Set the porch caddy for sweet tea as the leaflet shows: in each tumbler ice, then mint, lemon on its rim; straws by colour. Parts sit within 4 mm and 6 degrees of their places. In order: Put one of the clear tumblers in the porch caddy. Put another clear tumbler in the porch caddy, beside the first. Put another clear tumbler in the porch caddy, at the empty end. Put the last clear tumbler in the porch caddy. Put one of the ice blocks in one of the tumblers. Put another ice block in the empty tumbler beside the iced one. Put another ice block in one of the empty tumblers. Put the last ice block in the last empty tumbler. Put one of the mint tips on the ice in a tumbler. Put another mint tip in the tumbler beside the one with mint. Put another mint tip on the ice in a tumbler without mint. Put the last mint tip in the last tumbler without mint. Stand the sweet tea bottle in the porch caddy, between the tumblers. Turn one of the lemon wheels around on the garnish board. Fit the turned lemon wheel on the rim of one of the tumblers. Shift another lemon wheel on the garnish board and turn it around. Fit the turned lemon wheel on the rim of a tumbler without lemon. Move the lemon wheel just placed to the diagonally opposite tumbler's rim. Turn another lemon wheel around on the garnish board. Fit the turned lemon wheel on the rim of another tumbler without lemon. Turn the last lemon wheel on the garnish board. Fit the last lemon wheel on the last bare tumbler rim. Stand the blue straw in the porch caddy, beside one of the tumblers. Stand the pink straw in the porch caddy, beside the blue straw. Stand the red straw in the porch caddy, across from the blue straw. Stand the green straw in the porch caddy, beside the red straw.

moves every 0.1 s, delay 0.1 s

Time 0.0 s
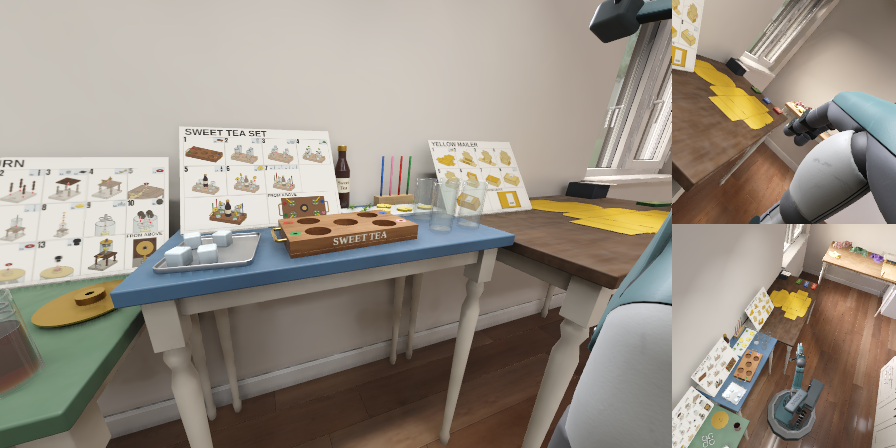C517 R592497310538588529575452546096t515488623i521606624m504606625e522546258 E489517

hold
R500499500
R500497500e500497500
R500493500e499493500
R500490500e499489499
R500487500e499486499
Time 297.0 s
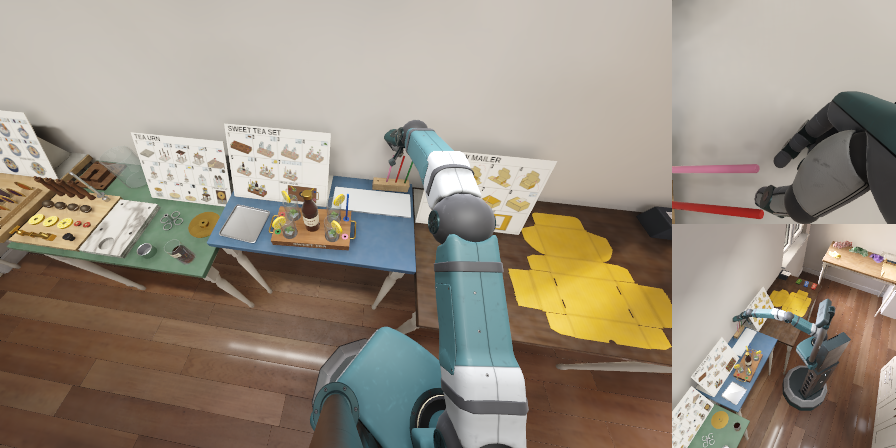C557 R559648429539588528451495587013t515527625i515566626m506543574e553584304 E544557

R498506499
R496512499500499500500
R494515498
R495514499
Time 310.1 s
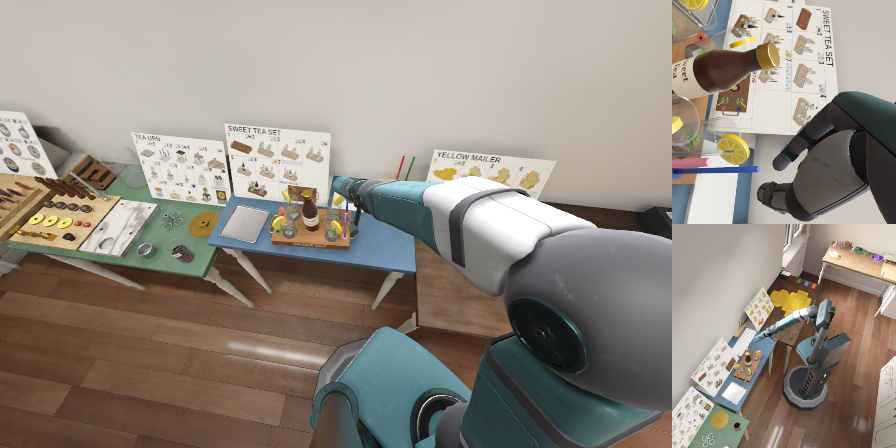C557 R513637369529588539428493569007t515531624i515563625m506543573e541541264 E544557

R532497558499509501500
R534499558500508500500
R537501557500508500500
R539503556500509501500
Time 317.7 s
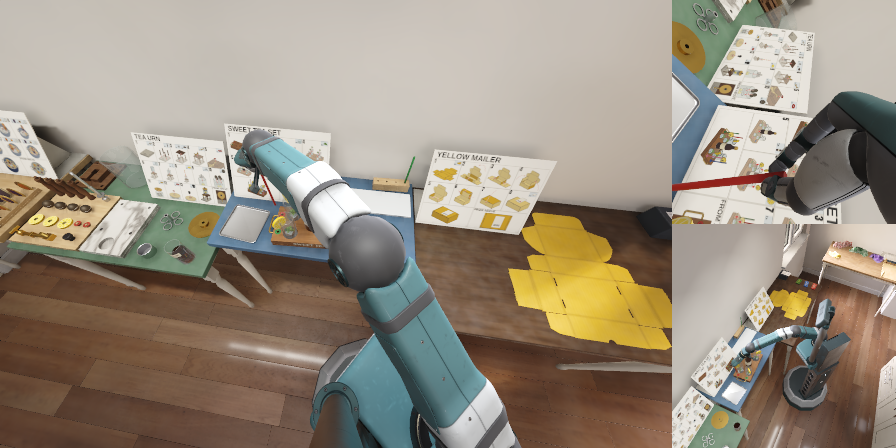C557 R438634385514591540411495545000t515537624i516555626m507545564e509570284 E544557

R513521498500501500500
R513512498
R511509499500501500500
R506504499t503510497m500500499
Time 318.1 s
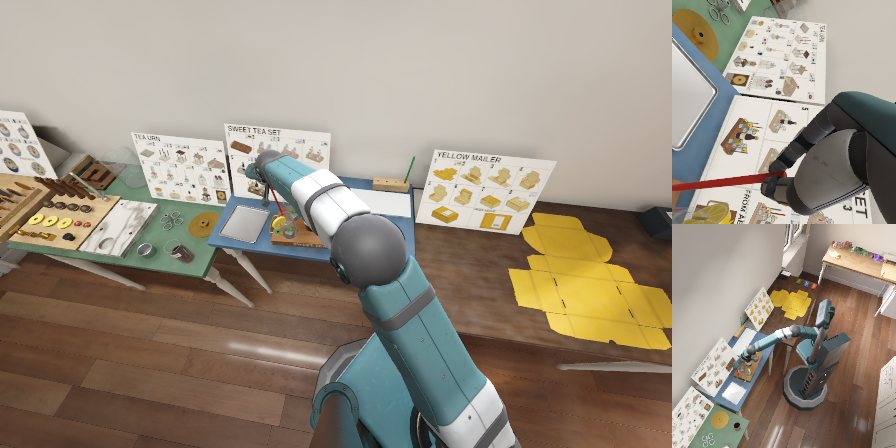C557 R442645384515591540411495546000t515537624i516555626m507545564e510570284 E544557

R503501500
hold
hold
R500500500501501501500
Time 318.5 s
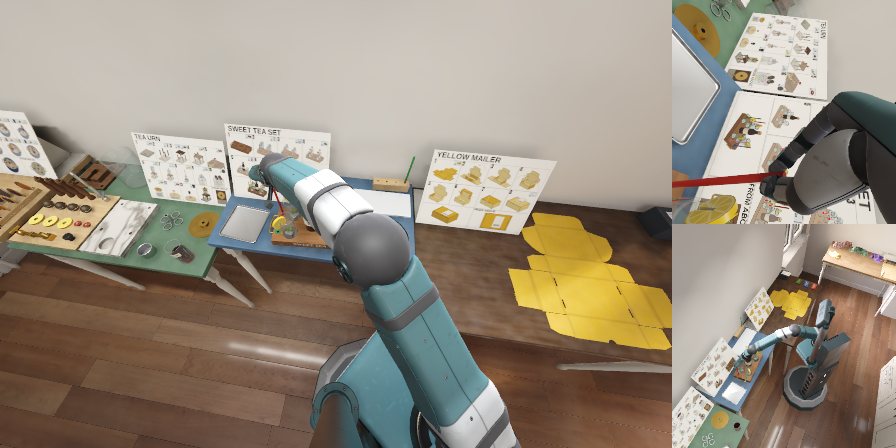C557 R444646384516591540411495546000t516537624i516555626m507545563e511569284 E544557

R500501499501501502500
R500501499501501502500
R500502500501501502500
hold
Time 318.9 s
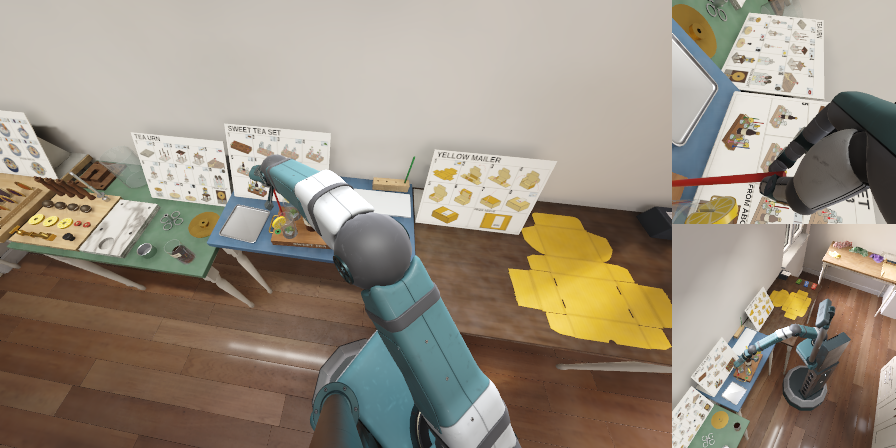C557 R444646384514590541412492547000t516537624i516555626m507545563e511569284 E544557

hold
Rt501510497i502489496
hold
hold
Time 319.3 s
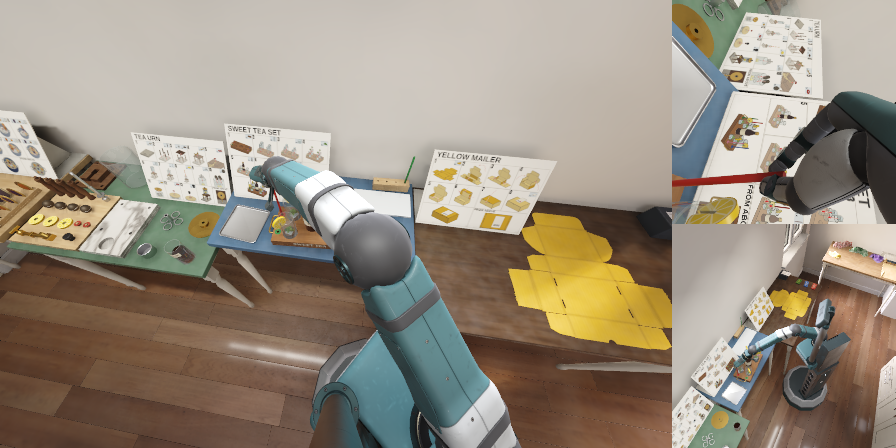C557 R444647384513590541412491548000t516537624i516555626m507545563e511569284 E544557

R500500499
R500501499
R500502499
hold
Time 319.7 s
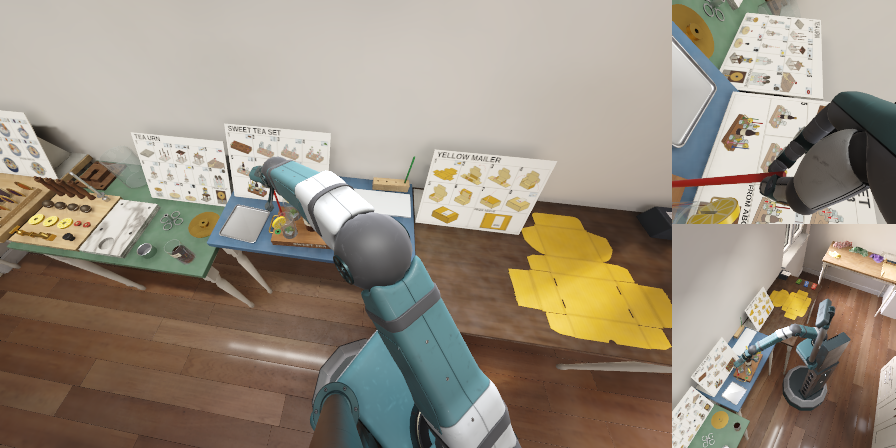C557 R444647384513590541412491547000t516537624i516554626m507545563e511569284 E544557

R501502500
R501502500
R500503500
R500502499
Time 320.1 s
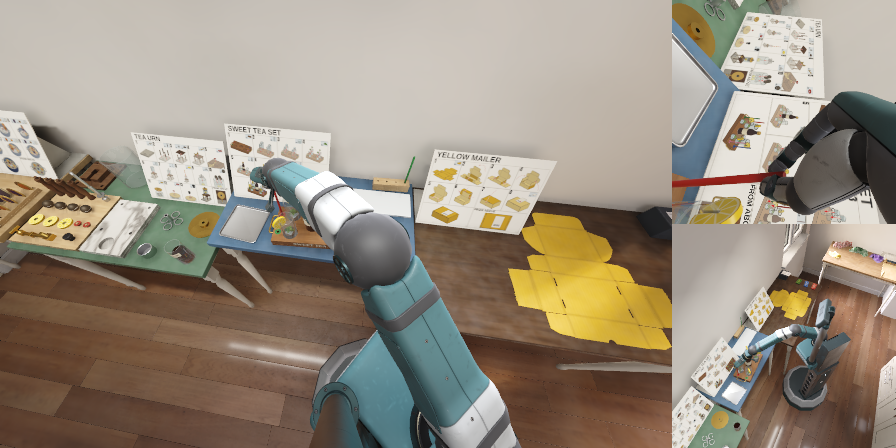C557 R444648384513590541412491548000t516537624i516554626m507545563e511569284 E544557

R500501499
hold
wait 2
R500501500
R500502500
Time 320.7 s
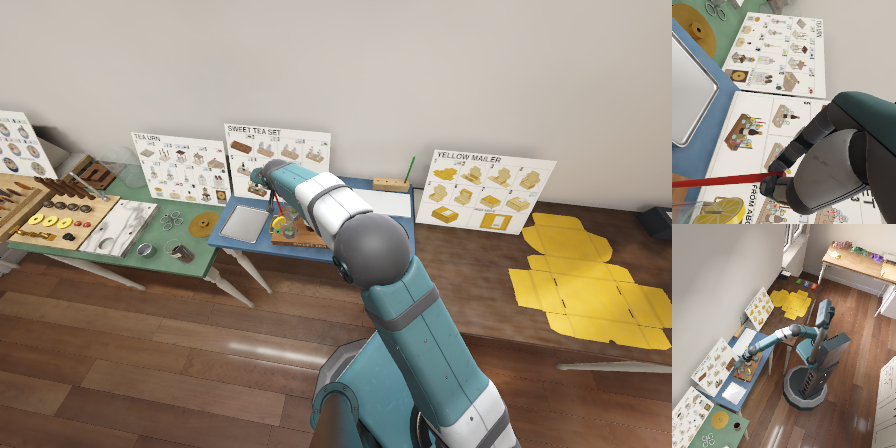C557 R444649384513590541412491547000t516537624i516554626m507545563e511569284 E544557

R500502500
R501502500
R501503500
R500504500
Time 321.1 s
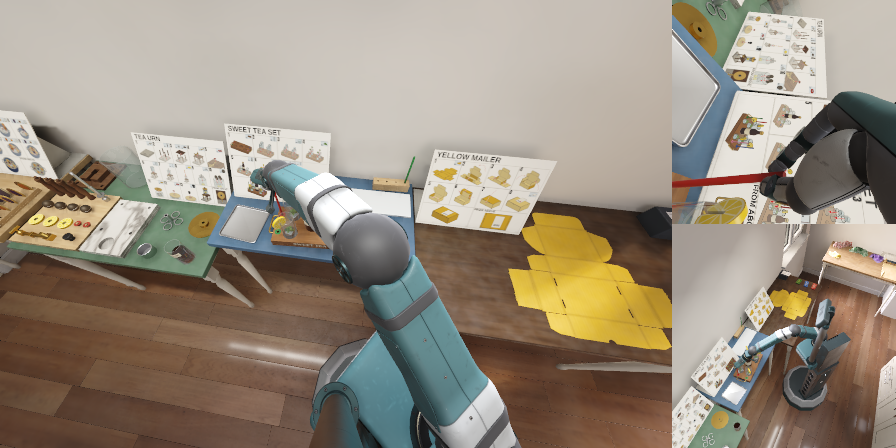C557 R444650384513590541412491548000t516537624i516554626m507545563e511569284 E544557

R500505500
R500505500
R500506500
R500506500
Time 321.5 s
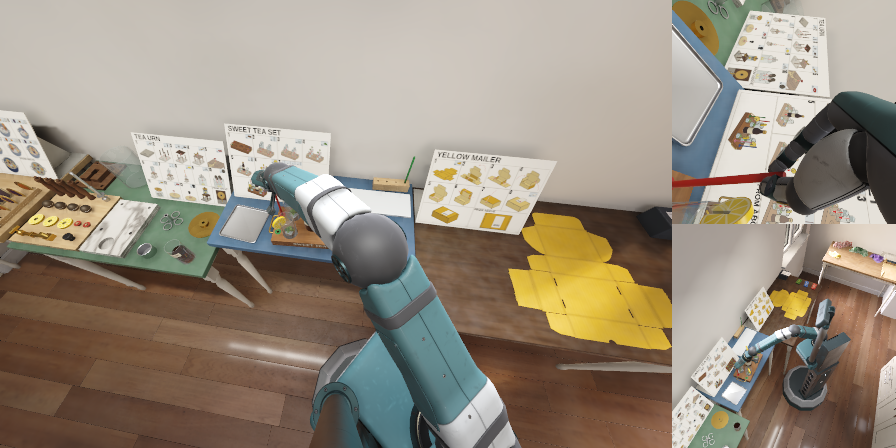C557 R444652384513590541412491548000t516537624i516554626m507545563e510570285 E544557

R500506500
R500504500t500510497
R500502500
hold
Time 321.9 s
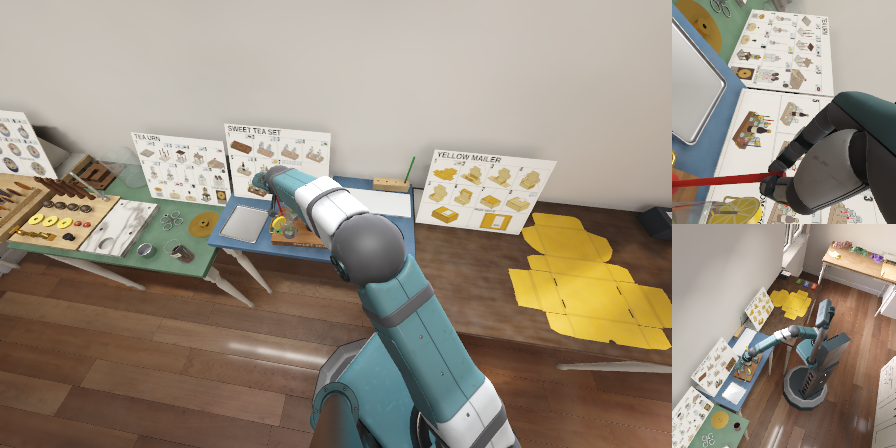C557 R444654384513590541412491548000t516537624i516554626m507545563e510571285 E544557

hold
Rt501508498i501491497
Rt500503499i500497499
Rt500499500i500501500
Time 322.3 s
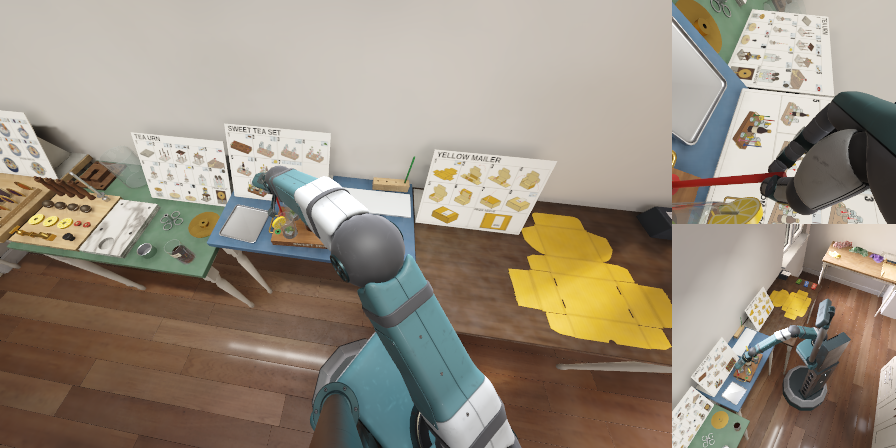C557 R444654384513590541412491548000t515536624i516554626m507545563e510572285 E544557

Rt500497500i500503500
Rt500496500i500504500
hold
Rt500499500i499504500m500500502
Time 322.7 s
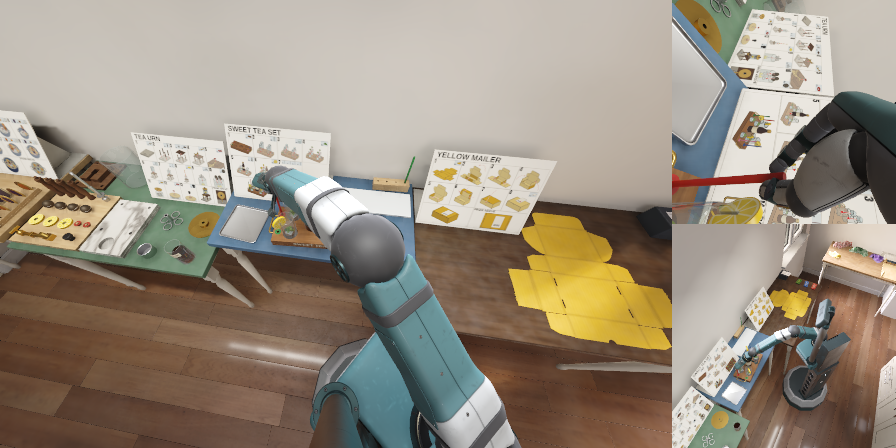C557 R444654384513590541412491548003t515534624i516557626m507545563e510572285 E544557

Rm500497504
R500498499m500499507
R500490499m500500504
R501479500t501499500i500502500m500500503
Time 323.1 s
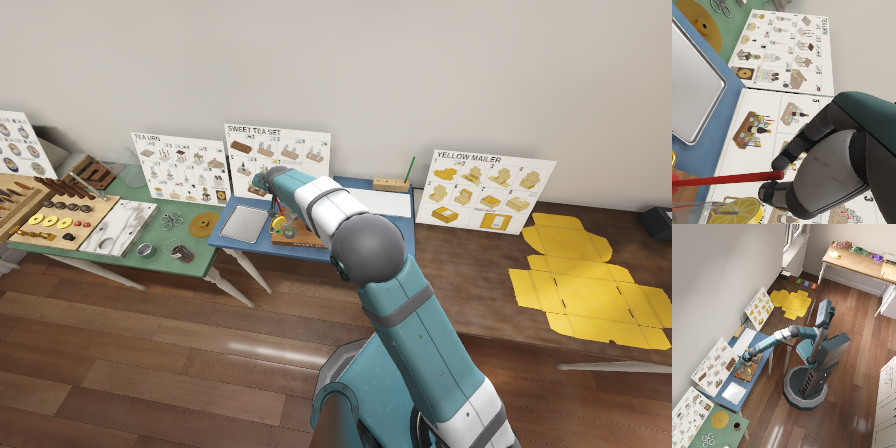C557 R444654384513590541412491547005t515532624i515561626m507543568e510571285 E544557

R503472501t500499500m500500502
R506470502
R519475506500502500500m500500502
R534483511500505499500m500500502
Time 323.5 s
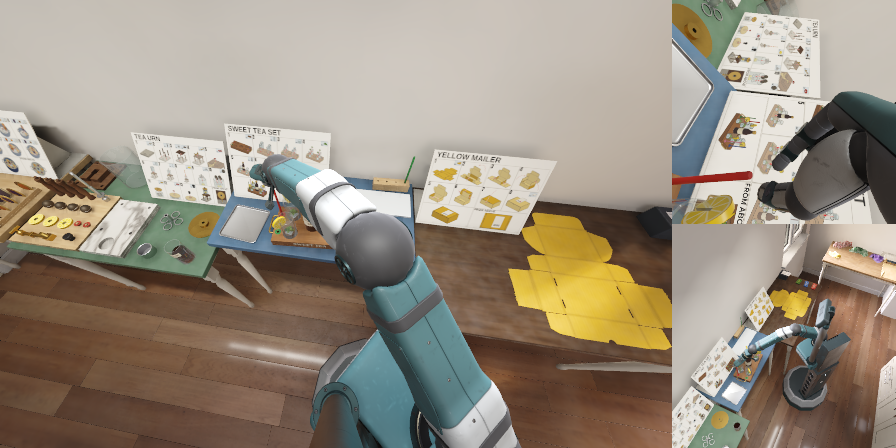C557 R445644384514590541413491548006t515532624i516562626m507543571e512567283 E544557

R550493516500507499500m500500502
R558499519501508499500m500500502
R563503521501509499500
R564504521501509499500
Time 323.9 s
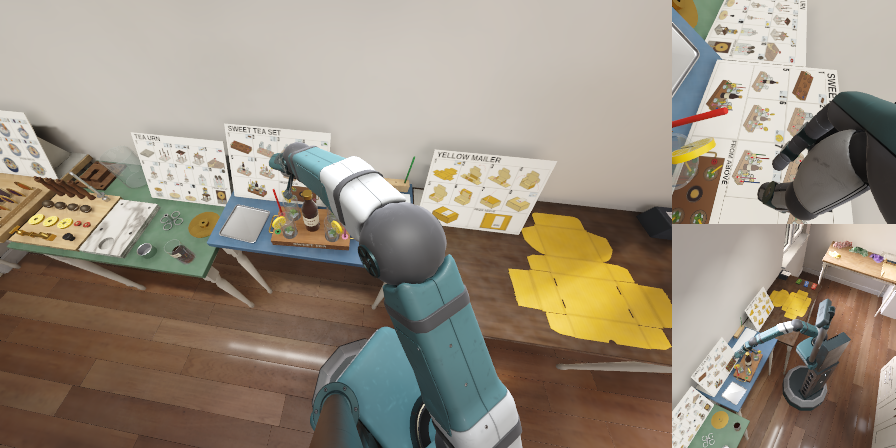C557 R464639390518590540417492555006t515532624i516563626m507543573e520562283 E544557

R565505521501509498500m499501501
R565505521501509498500
R565505521501509498500
R566505522501509498500
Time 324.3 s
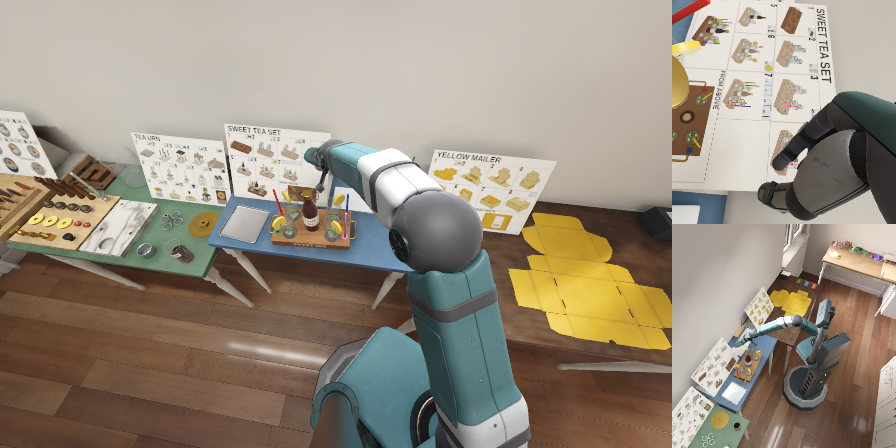C557 R491641399525589539425492566007t515532624i516563626m506544574e529560286 E544557

R566505522501509498500
R566505521501509499500
R565504521501509499500
R566505521500509499500
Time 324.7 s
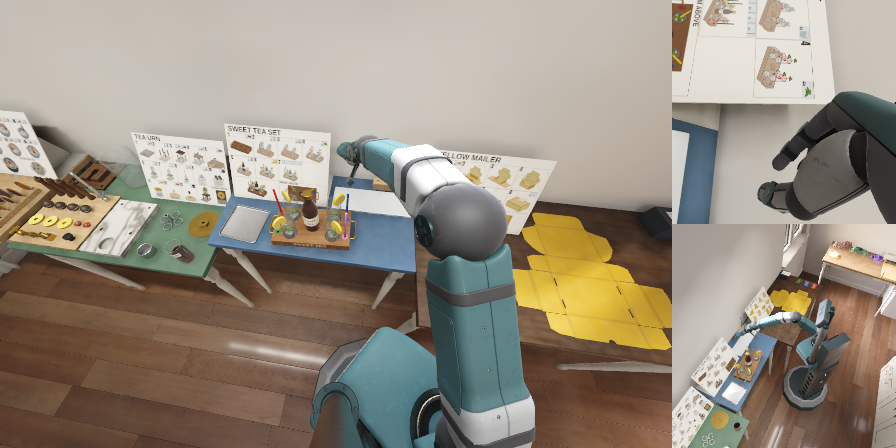C557 R518644408531588536434493575007t515532624i516563626m506544574e538562290 E544557

R566505521500509498500
R566505521501508498500
R564504521501508498500
R564505521501508499500
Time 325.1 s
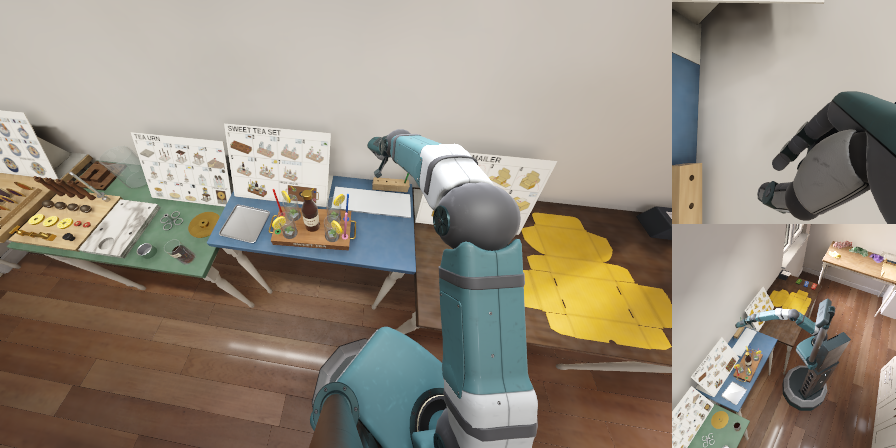C557 R545646416538587532444494583007t515532624i516563626m506544574e548568295 E544557

R561505519501508499500
R555504517501506498500
R542502513501504498500
R529502509501503499500
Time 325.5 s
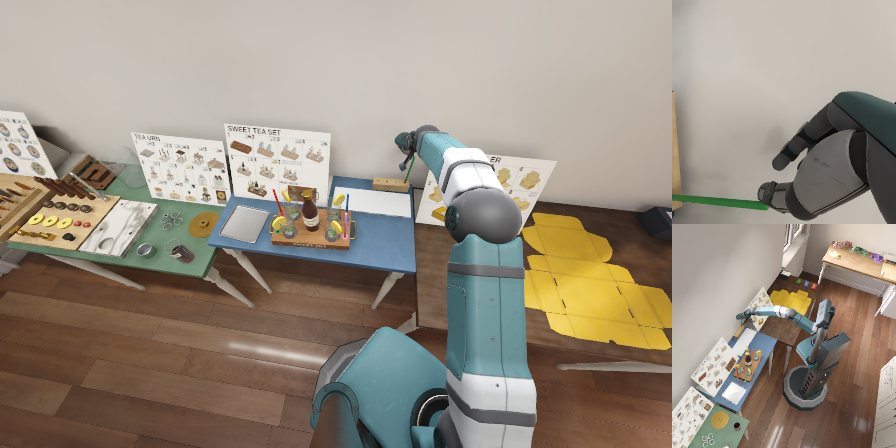C557 R570648424543586528454495588007t515532624i516563626m506544574e557577301 E544557

R516501504500502500500
R507500501500501500500
hold
hold
